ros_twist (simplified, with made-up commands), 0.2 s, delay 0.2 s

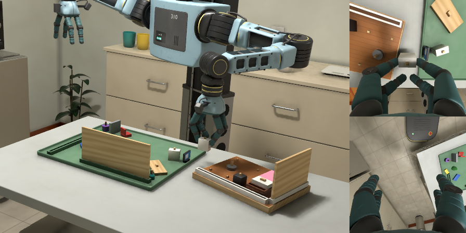R 432 -196 294, 0 0 -100, 0 100 0, 112, tips 19 -66 131, 19 66 131, -19 66 131, -19 -66 131. L 311 453 93, -1 -1 -100, 37 -93 0, 29, tips 18 22 131, 19 -23 131, -19 -10 127, -19 12 128. Base. Camera 1240 1401 577, -61 -73 -31, -78 63 6

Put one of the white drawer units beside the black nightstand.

right_twist: {linear: {x: 0.000, y: 0.000, z: 0.000}, angular: {x: 0.00, y: 0.00, z: 0.00}}
right_gripper: {position: 0.112}
right_thumb: {thumb_x: 0.000, thumb_y: 0.000, thumb_z: 0.000}
right_index: {index_x: 0.000, index_y: 0.000, index_z: 0.000}
right_middle: {middle_x: 0.000, middle_y: 0.000, middle_z: 0.000}
right_ring: {ring_x: 0.000, ring_y: 0.000, ring_z: 0.000}
left_twist: {linear: {x: 0.044, y: 0.138, z: -0.012}, angular: {x: 0.01, y: 0.01, z: 1.76}}
left_gripper: {position: 0.014}
left_thumb: {thumb_x: 0.000, thumb_y: 0.011, thumb_z: 0.004}
left_index: {index_x: 0.000, index_y: -0.015, index_z: 0.005}
left_middle: {middle_x: 0.000, middle_y: -0.012, middle_z: 0.005}
left_ring: {ring_x: 0.000, ring_y: 0.014, ring_z: 0.005}
cmd_vel: {linear: {x: 0.000, y: 0.000}, angular: {z: 0.00}}
